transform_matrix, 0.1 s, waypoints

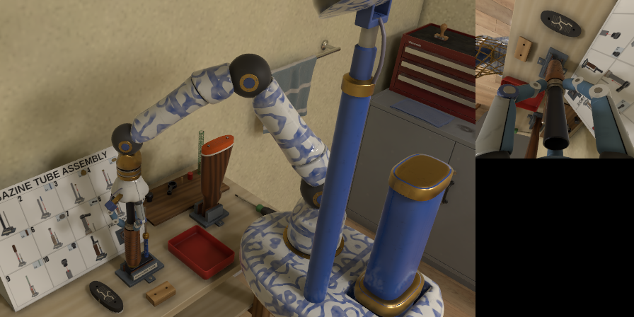R 414 320 190, 0 0 -100, 99 -10 0, 29, tips 0 -22 146, 21 11 146, -18 12 146. Base. Camera -488 926 1095, 56 -62 -54, -71 -70 7
matrix: 0.101 0.995 0.002 0.414 0.995 -0.101 0.004 0.320 0.004 0.002 -1.000 0.190; gripper: 0.029; thumb: 0.000 -0.022 0.146; index: 0.021 0.011 0.146; middle: -0.018 0.012 0.146
base: 0.000 0.000 0.000

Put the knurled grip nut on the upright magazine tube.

matrix: -0.559 0.829 0.001 0.414 0.829 0.559 0.001 0.319 0.000 0.002 -1.000 0.190; gripper: 0.034; thumb: 0.000 -0.025 0.146; index: 0.023 0.012 0.146; middle: -0.020 0.014 0.146
